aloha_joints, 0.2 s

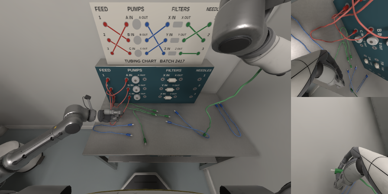R joints 151 68 -133 127 -88 115 46, 433 -390 556, 68 -64 -36, -73 -65 -22, 3, tips 17 37 122, 19 63 124, 7 48 68, -11 46 60. L joints 5 57 -25 140 71 -50 135, 461 135 205, 7 -100 -1, -37 -4 93, 0, tips 19 -46 122, 19 -58 124, 7 -47 80, -11 -43 71. Torso joints 785. Base. Head 0 46. Camera 134 1 685, 69 0 -72, 0 -100 0
[0.094, 1.001, -0.429, 2.435, 1.233, -0.873, 2.348, 0.00, 0.019, -0.046, 0.122, 0.019, -0.058, 0.124, 0.007, -0.047, 0.080, -0.011, -0.043, 0.071, 2.636, 1.191, -2.324, 2.213, -1.543, 2.014, 0.801, 0.03, 0.017, 0.037, 0.122, 0.019, 0.063, 0.124, 0.007, 0.048, 0.068, -0.011, 0.046, 0.060, 0.785, 0.000, 0.000, 0.000, 0.001, 0.802]

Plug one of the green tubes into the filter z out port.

[0.257, 0.849, -0.611, 2.389, 1.049, -0.969, 2.310, 0.00, 0.019, -0.051, 0.121, 0.020, -0.054, 0.122, 0.007, -0.047, 0.076, -0.011, -0.044, 0.069, 2.636, 1.192, -2.325, 2.214, -1.543, 2.014, 0.801, 0.00, 0.020, 0.048, 0.118, 0.021, 0.051, 0.118, 0.007, 0.048, 0.068, -0.011, 0.046, 0.061, 0.786, 0.000, 0.000, 0.000, 0.000, 0.802]
